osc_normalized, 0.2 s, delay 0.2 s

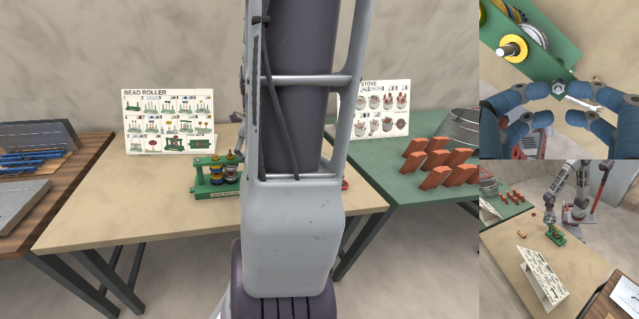R 546 -337 145, 0 0 -100, -7 -100 0, 18, tips 19 -17 131, 18 17 131, -18 14 130, -18 -14 130. Head -56 37. Camera 283 118 530, 45 -66 -60, -82 -57 0

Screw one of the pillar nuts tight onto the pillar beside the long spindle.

[0.029, -0.045, 0.002, -0.009, 0.007, 0.715, 0.73, 0.000, 0.000, 0.000, 0.000, 0.000, 0.000, 0.000, 0.000, 0.000, 0.000, 0.000, 0.000, 0.000, 0.000]
